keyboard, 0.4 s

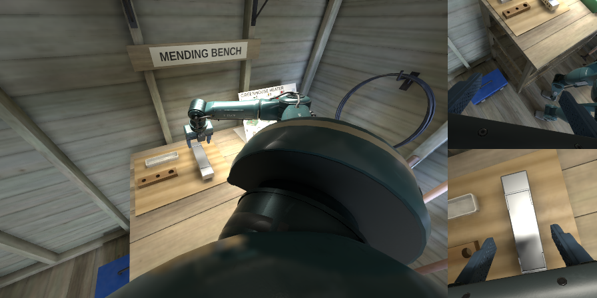R -115 433 537, -13 94 32, 93 0 38, 78. L -425 232 -102, 23 73 65, 93 2 -36, 110. Base. Head -57 41. Camera 577, 0 66 75, 100 0 0

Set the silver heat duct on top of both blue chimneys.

R> f65
